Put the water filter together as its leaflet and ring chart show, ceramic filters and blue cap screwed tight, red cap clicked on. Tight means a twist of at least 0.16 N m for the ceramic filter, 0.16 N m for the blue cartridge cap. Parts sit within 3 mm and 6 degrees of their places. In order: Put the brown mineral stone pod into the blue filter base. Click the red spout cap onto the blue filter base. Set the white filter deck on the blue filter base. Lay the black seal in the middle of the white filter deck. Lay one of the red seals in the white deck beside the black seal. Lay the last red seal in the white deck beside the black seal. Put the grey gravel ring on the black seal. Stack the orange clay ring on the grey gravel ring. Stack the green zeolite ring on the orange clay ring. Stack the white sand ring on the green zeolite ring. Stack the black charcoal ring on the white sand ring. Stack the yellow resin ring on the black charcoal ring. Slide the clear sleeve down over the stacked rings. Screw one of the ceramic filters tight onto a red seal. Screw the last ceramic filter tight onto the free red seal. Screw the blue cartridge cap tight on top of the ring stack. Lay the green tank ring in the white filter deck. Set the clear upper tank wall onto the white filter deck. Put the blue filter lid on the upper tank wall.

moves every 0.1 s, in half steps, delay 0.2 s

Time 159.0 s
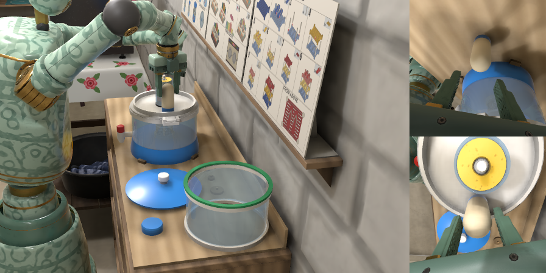C526 R475650639499600500580501559049e453575573 L468677703485594470590500455053e415634758

R500498500500400498500
R500498500502398500500
R498500498500398500500
R498500498500398500500
R498500500500400500500
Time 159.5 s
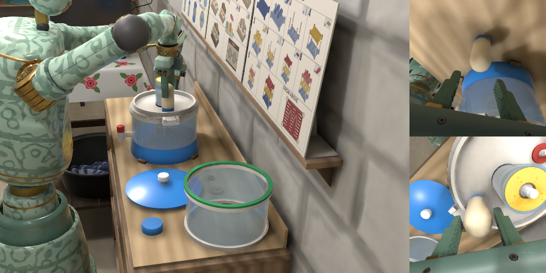C526 R475650639499600500503500600049e459586569 L468677703485594470590500455053e415634758

R500500500500398500500
R500500500500396498500
R500500500500398498500
R498500500500400500500
R498500500500398500500
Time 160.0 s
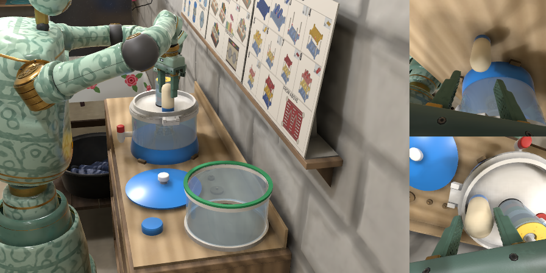C526 R475650639501600500419501559049e464597568 L468677703484594470590500455053e415634758

R498498500500398500500
R498500500500398500500
R498500500500398500500
R498500500500398500500e511546506
R500500500500398498500
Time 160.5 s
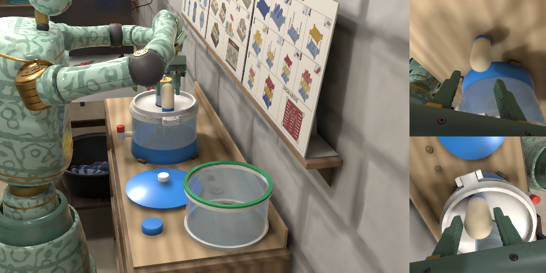C526 R475650639500600500405500468049e467607568 L468677703485594470590500455053e415634758

R500500500502398498500
R498498500500398500500
R498498500500398500500e503520507
R498500500500398498500e501506504
R498500500500398498500e500500500
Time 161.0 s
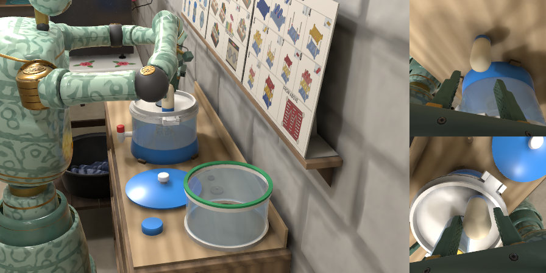C526 R475650639500600500482500402049e469617570 L468677703485594470590500455053e415634758

R498500500500398500500e500498500
R498498500502398500500e500498500
R498498500502398500500e500500498
R500498500500398498500e500500500
R500500500500398498500e500500502
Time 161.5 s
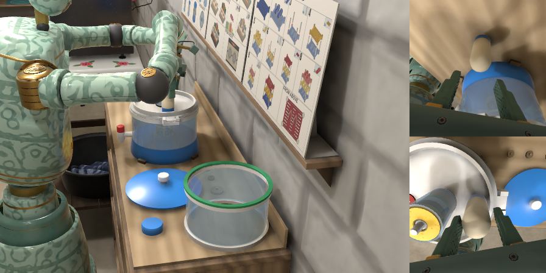C526 R475650639500600500563501423049e469617570 L468677703484594470590500455053e415635758

R498500500500398500500e500498500
R498500500500396500500e500498500
R498498500502400500500
R498498500502414500500
R500500500500432500500
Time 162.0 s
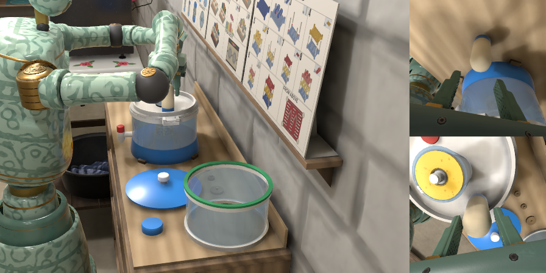C526 R475650639500600500599500517049e469617571 L468677703484594470590500455053e415634758

R500500500500462500500
R498498500500488500500
R498500498
R498500498500500500485
hold
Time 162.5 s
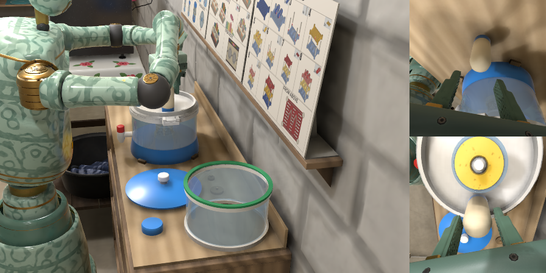C526 R475650639499600500588501548049e470621572 L468677703484594470590500455053e415634758

hold
hold
R500498500500504500500
R498498500500528500500
R498498500498556500500
R498498500498578500500
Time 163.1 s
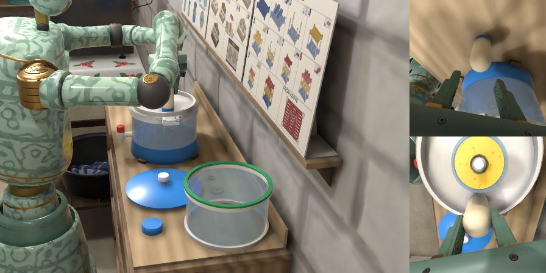C526 R475650639499600500590500544039e469620571 L468677703484594470590500455053e415635758

R500498500498594500500
R500498500498600502500
R500498500498602502500
R500498500500604502500
R500498500500602502500
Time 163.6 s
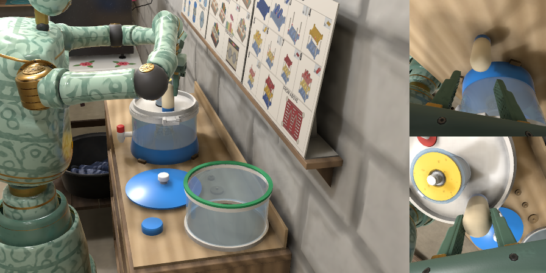C526 R475650639500600501594500466039e468610569 L467677703485594470590500455053e415635758

R500498500500602502500
R502498498498604502500
R502498498500602502500
R502498498500602500500
R502498498498602500500
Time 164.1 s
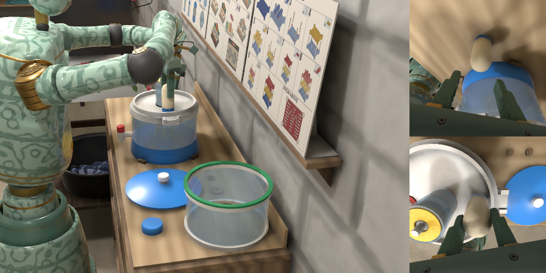C526 R475650639500600500525501403039e465599567 L467677703485594470590500455053e415635758

R500498498498604500500
R500498498498602500500
R500498498498602500500
R500498498498602502500
R500498498498602502500
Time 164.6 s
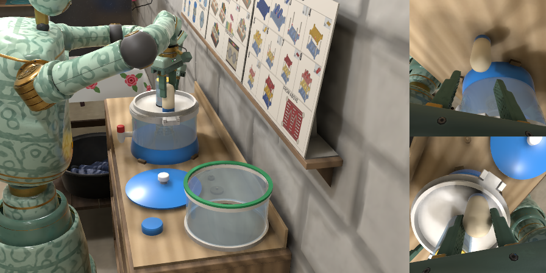C526 R475650639501600501435501424039e461589568 L468677703484594470590500455053e415635758

R498498498498602502500
R498498498498604502500e474454520
R498498498498604502500e481468515
R496498497500602502500e492488509
R496498497500602502500e499498504
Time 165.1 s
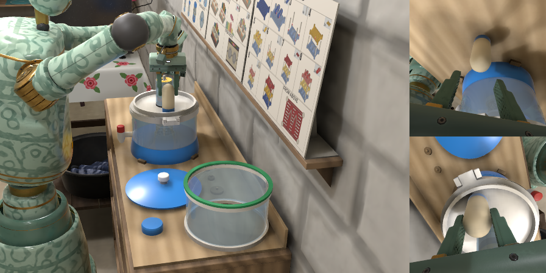C526 R475650639501600500401501511039e455579571 L468677703484594470590500455053e415634758

R498498500500602502500e499498504
R498498500500602502500e499498504
R496498499500602502500e502502500
R496498499502602502500e503504496
R496498501502602502500e500500500
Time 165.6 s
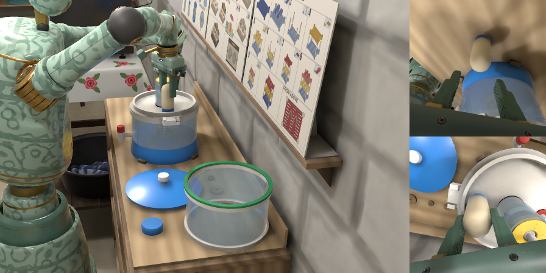C526 R475650639501600499452501588039e455578572 L468677703484594470590500455053e415634758

R496498501502602502500e502504498
R498498502502604502500e505508495
R498498500502604502500
R498498500502600502500
R498498502502586500500
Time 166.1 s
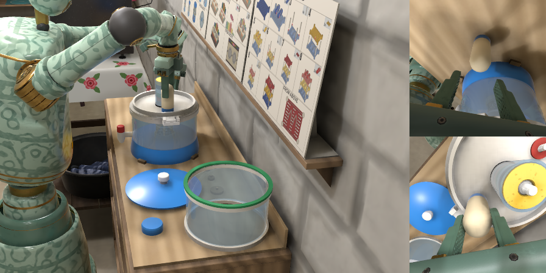C526 R475650639500600499545501589039e454577572 L468677703484594470590500455053e415634758

R498498502500568500500
R498498500500540500500
hold
hold
R500498500500500500514
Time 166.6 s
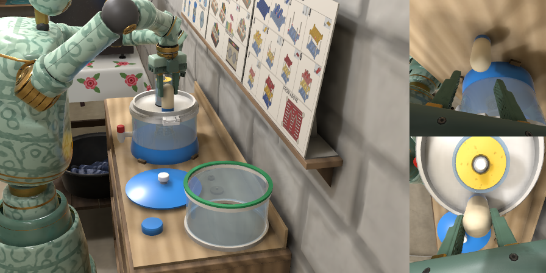C526 R475650639500600500588500547039e450572575 L468677703484594470590500455053e415634758

R500498500500500500510
hold
R498500500
R498500500500494500500
R498500500500472500500
